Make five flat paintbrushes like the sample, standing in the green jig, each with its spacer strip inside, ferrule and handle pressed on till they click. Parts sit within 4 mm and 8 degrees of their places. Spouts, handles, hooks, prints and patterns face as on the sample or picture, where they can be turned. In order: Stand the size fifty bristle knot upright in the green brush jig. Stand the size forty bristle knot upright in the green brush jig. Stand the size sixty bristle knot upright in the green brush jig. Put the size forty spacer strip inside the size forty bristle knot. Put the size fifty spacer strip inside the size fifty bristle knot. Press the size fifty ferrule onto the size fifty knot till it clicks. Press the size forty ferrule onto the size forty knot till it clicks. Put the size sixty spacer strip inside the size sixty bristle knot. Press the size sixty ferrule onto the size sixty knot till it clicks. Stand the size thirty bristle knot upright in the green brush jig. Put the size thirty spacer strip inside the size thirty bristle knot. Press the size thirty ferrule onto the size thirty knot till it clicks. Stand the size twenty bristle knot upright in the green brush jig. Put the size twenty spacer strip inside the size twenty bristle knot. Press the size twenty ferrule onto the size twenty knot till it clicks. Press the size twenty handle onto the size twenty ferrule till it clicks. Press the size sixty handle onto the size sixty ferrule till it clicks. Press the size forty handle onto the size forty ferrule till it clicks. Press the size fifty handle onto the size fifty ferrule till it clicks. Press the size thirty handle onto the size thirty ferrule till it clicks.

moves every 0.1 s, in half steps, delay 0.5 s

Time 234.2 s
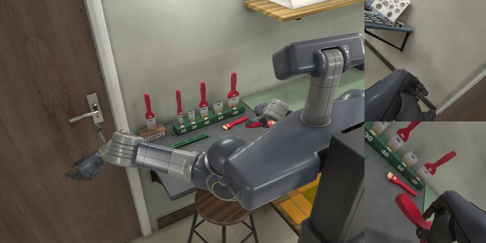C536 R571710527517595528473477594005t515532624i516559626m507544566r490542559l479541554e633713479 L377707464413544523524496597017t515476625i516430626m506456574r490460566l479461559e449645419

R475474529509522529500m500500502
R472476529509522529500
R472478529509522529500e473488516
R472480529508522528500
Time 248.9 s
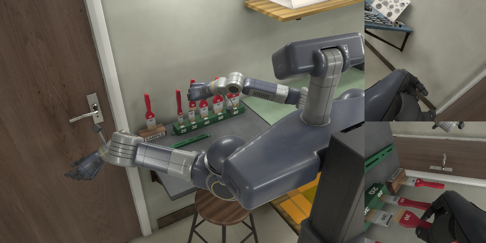C536 R497689551466556575408494462004t517532625i516558625m506545564r490543557l478542552e613675511 L377707464413544523524496597017t515476625i516430626m506456574r490460566l479461559e449644418

hold
hold
R501500498504500498500
R500502497507500498500
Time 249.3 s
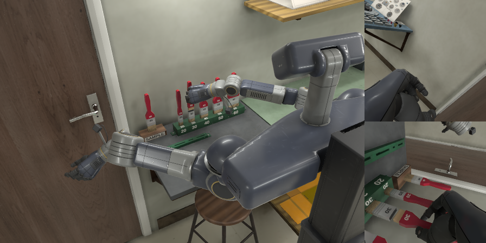C536 R494693555462550578410500456004t517532625i516558626m506544565r490542558l479541553e612674511 L377707464413544523524496597017t515476625i516430626m506456574r490460566l479461559e449644418

R501506496506500500500m500500501r500500501
R503508497
R503510497
R503512497
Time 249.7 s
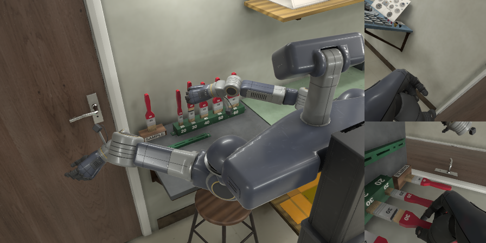C536 R495693555462550578410500456004t517532625i516558626m506544567r490541560l478540554e612674511 L377707464413544523524496597017t515476625i516430626m506456574r490460566l479461559e449644418

R503518500
R503520500
R503512497
R503504497
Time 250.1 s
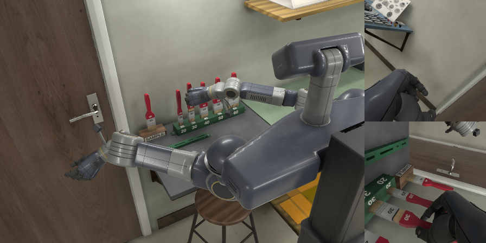C536 R494695555462548579410502456004t517532625i516558626m506544567r490541561l478540554e612676511 L377707464413544523524496597017t515476625i516430626m506456574r490460566l479461559e449644418

hold
hold
R503508500t501511496i501489496
R503514500t502520493i503481492r500500499
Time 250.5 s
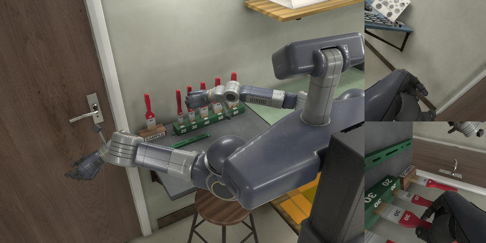C536 R494699555462548579410502456004t517532625i516558626m506544567r490541561l478540554e612678510 L377707464413544523524496597017t515476625i516430626m506456574r490460566l479461559e449644418

R503526500t505530487i506471486m500500498r500501498l501501499
R503534500t506534484i507468482m500500497r500501497l501501498
R504538498
R503542500t506532485i507468482m500501498r500501498l500501498
Rm500501498r500501498
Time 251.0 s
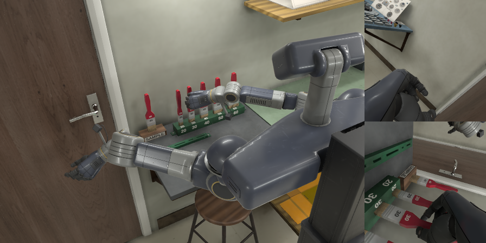C536 R494699555462547579410502456004t516533624i516558626m506544567r490541561l478540554e612678510 L377707464413544523524496597017t515476625i516430626m506456574r490460566l479461559e449644418

R503540503
hold
hold
R504530501
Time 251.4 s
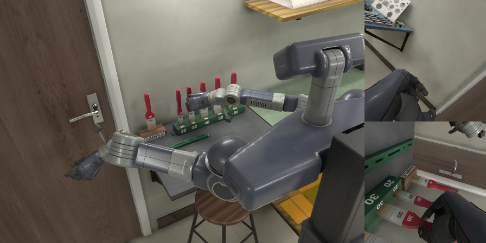C536 R494700555461545580410501456001t512535623i516557625m506544565r490542558l479541553e612680509 L378706464413544523524495597017t515476625i516430626m506456574r490460566l479461559e449645419

R504520501t506525490i505475488
R504510501t502509498i502491497
R503502500t500499500i500501500
R503500500t500497500i500501500
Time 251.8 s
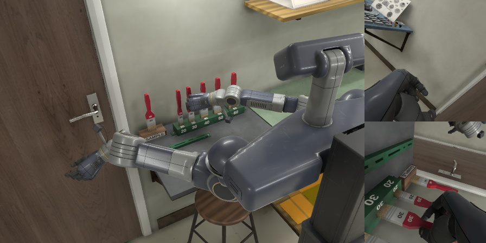C536 R494701555460545580410500456002t511535623i516557625m507545563r490543556l478542551e612681508 L378707464413544523524496597017t515476625i516430626m506456574r490460566l479461559e449645419

Rt500497500i500502500
Rt500497500i499503500
Rt500497500
Rt501498500m500500501r500500501
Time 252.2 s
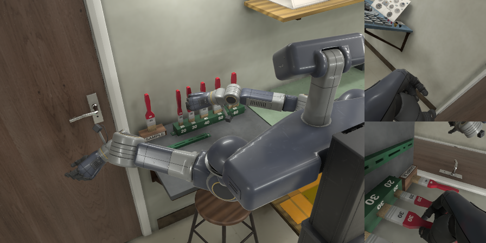C536 R494701555462547580410501456003t510534623i516559626m507545563r490543556l478542551e612680509 L377707464413544523524496597017t515476625i516430626m506456574r490460566l479461559e449645419

Ri500501499m500500502r500499502l500499501
Rt503500500m500501504r500498504l500498504
Rt503500501i500501500m500500505r500499504l500499503
R504498495t503496501i500505501m500497505r500499503l501499506
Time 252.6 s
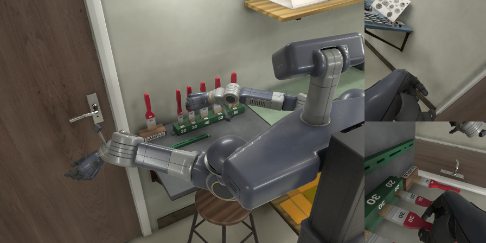C536 R494701555462548579410502456008t510530624i515562626m507545563r490543556l478542551e611679509 L377707464413544523524496597017t515476625i516430626m506456574r490460566l479461559e449644418

R506498490i500505500m500498505r500500502
R512496484m500499504r500500502
R522492469r500500502e520506499
R529484454t501496500i500503500m500500502r500500502l500500501
